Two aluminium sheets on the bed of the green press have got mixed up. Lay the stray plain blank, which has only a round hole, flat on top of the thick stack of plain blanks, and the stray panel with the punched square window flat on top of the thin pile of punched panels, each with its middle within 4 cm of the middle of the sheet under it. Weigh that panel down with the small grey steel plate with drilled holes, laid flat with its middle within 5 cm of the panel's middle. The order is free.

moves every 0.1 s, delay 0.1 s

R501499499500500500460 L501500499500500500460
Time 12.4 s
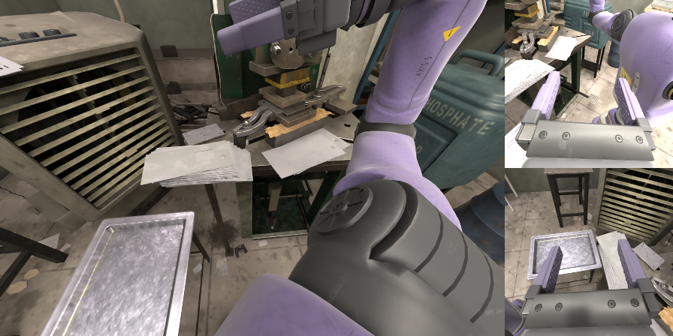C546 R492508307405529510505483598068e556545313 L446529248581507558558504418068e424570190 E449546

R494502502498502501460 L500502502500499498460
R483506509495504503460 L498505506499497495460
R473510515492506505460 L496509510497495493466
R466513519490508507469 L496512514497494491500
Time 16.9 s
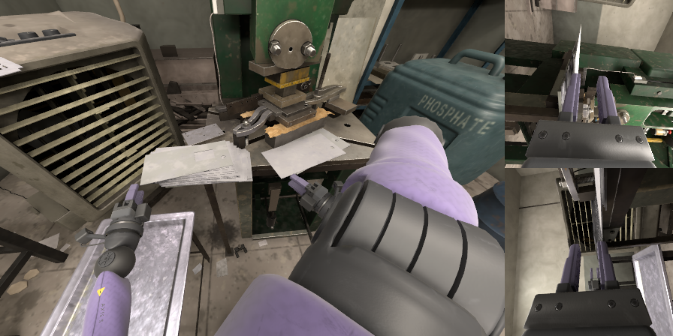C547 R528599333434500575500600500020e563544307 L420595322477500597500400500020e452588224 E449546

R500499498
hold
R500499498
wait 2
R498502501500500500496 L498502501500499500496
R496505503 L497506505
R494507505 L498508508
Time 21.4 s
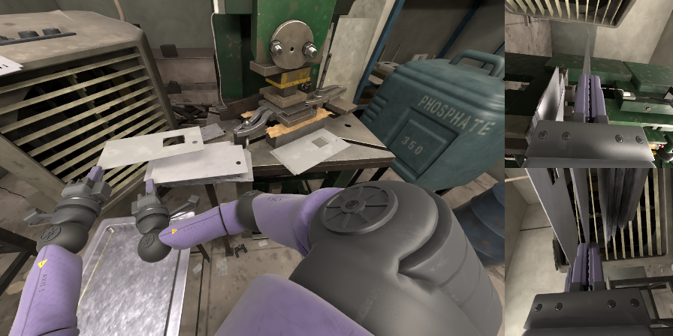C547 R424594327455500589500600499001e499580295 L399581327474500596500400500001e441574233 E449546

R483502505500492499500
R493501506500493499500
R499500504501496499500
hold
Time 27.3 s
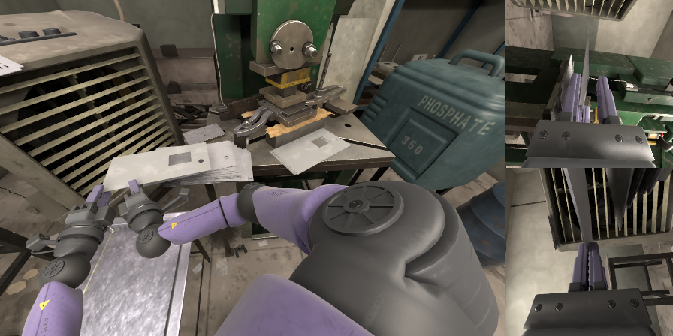C547 R420590322439500579500600499001e502578299 L404589317477500597500400500020e442584221 E449546

R513498500501501500500 L501498494500501500500
R526499502501502500500 L501497490499501500500
R538499504500503500500 L501496489498503500500
R545499505500504500500e532498514 L500495489496505500540
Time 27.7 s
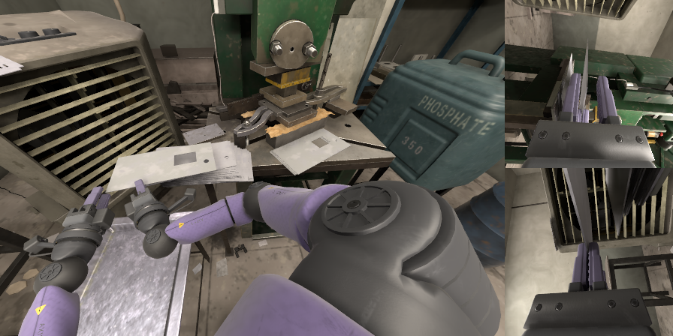C547 R428590323441500581500600499001e511579302 L404589314478501598500400501020e440583217 E449546

R549499506501504500500 L500494491494507499540
R552499506501503500500 L499494494493508499540
R553499507501503500500 L500494496492509499533
R553499508501503500500 L500493497491509499500
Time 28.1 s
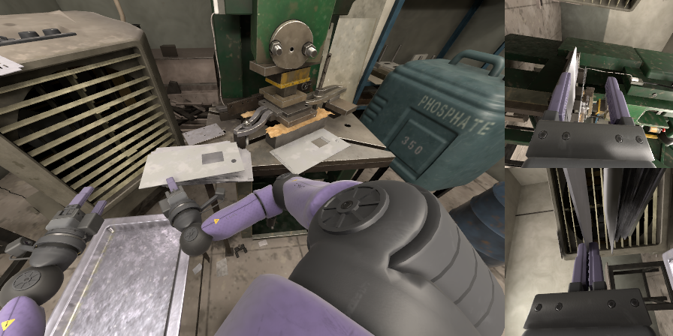C547 R449590325445501583500600499001e528576307 L403587311489510599500401510057e431577213 E449546

R552500508 L500494498492508499500
R552500507501502500500 L500495498494507499500
R552499507 L501496498497504500500
R552499507501502500500
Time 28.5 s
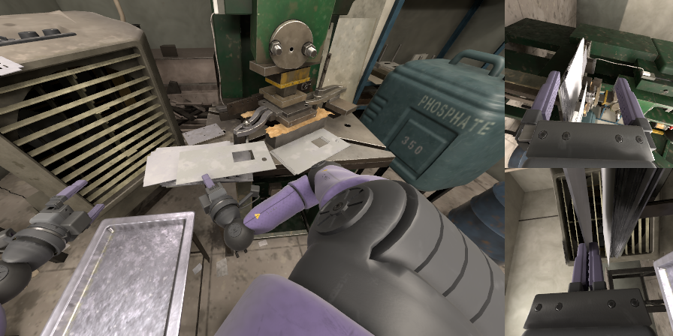C547 R472590329447501585501600499001e547567309 L402585311501521598500402521068e427572213 E449546

R552500508
R552500508
R552500507
R552500507501500500500
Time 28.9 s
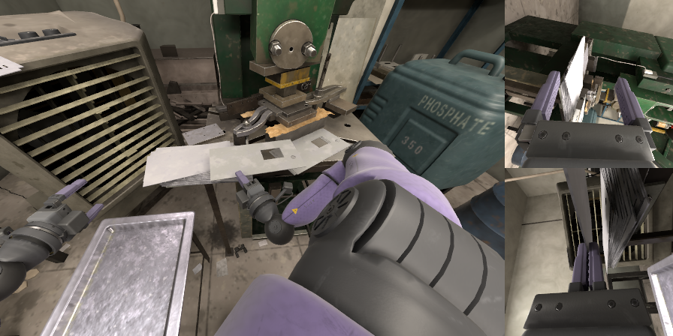C547 R494591332448501585500600499001e559552309 L402585311501521598500402521068e427572214 E449546

R551500507501499500500
R551500508501498500500
R551500509501497500500
R550501509501495500500
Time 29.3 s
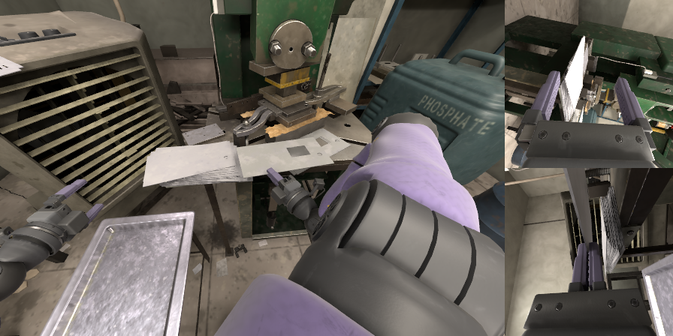C547 R516591336446501584500600499001e563540308 L402585311501521598500402521068e426572214 E449546

R549503511501492500500
R547505513500489500500
R545507515500487500500
R541508516501486500500
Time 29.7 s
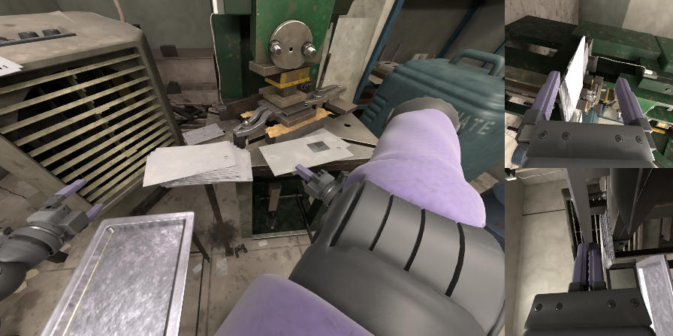C547 R537594341434500575500600499001e564539308 L402585311501521598500402521068e426572214 E449546

R534508515501487500500
R527508514501489499500
R519507511501492499500
R511504508500495500500
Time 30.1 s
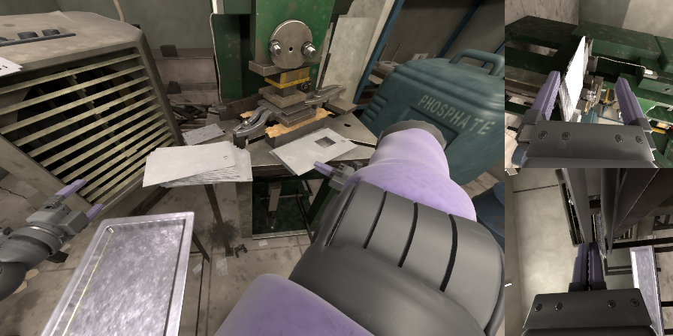C547 R551598348420500560500600500001e564550305 L402585311501521598500402521068e426572213 E449546

R505501504500498500500
hold
hold
hold
hold
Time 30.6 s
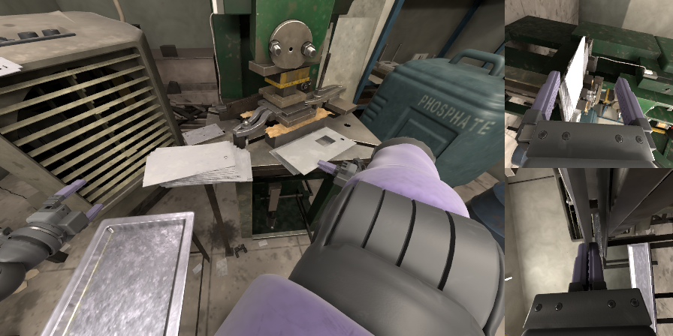C547 R553599350418501558500600499001e564553304 L402585311501521598500402521068e426572213 E449546

hold
L501498497
hold
hold
hold
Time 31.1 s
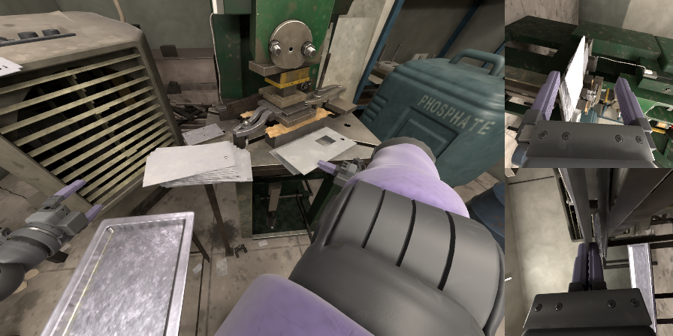C547 R553599350419501558500600499001e564553304 L402585311501521598500402521068e426572213 E449546

R500500499
R501502500
R501504500
R501505500
R501504500
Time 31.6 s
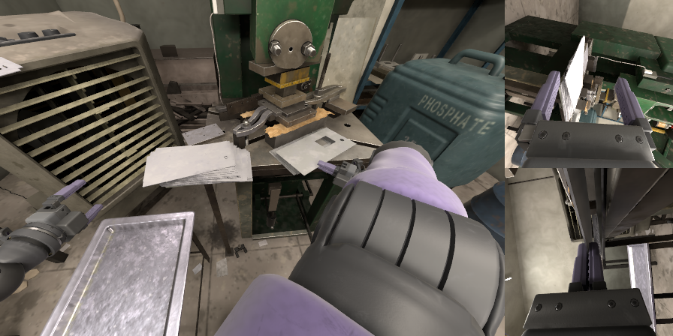C547 R553600350418501558500600499001e564556303 L402585311501521598500402521068e426572213 E449546

R501504499
R500504499
R500503499501500500519
hold
